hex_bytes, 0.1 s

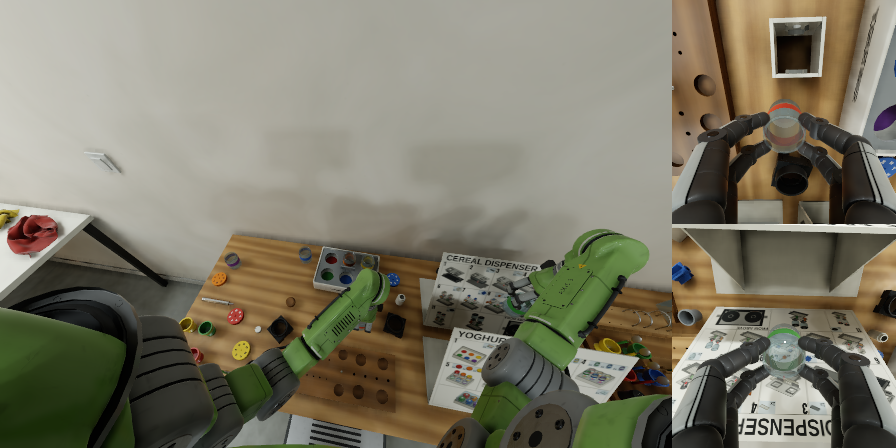R 534 626 239, 0 100 0, -99 0 11, 30, tips 19 -22 146, 18 24 146, -18 23 147, -18 -24 147. L 91 801 247, 0 100 0, 20 0 98, 31, tips 19 23 146, 18 -24 147, -18 -22 147, -18 24 147. Base. Camera 876, 0 77 64, 100 0 0

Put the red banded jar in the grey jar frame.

800800800800800800E2680080080080080080080080080080080080081180F76A800800800DE7800800800800800800800800800800800800800800800
